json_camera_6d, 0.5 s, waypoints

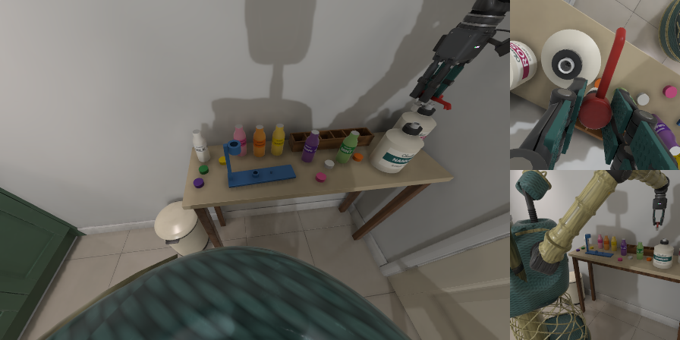R 510 -230 505, -1 67 74, -94 26 -24, 29. Base. Camera 536, 0 -66 -75
{"arm": {"position": [0.510, -0.230, 0.505], "rotation": [0.352, 0.698, -0.623, -0.936, 0.255, -0.243], "gripper": 0.029}, "base": [0.000, 0.000, 0.000]}

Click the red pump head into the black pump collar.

{"arm": {"position": [0.564, -0.237, 0.509], "rotation": [0.141, 0.736, -0.662, -0.990, 0.103, -0.097], "gripper": 0.000}, "base": [0.000, 0.000, 0.000]}
